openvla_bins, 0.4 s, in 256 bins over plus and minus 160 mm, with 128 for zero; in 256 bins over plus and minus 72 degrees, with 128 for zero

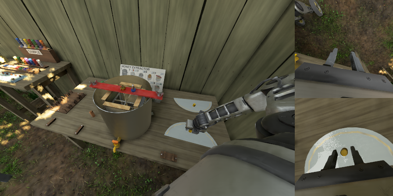R 305 224 690, 7 52 85, 96 20 -20, 42. L -553 299 370, 0 72 69, -99 -9 10, 40. Base. Head -28 44. Camera 672, 0 -72 -69

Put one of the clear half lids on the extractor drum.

128 129 129 128 128 128 5 128 128 128 128 128 128 94 128 128 128 128 128
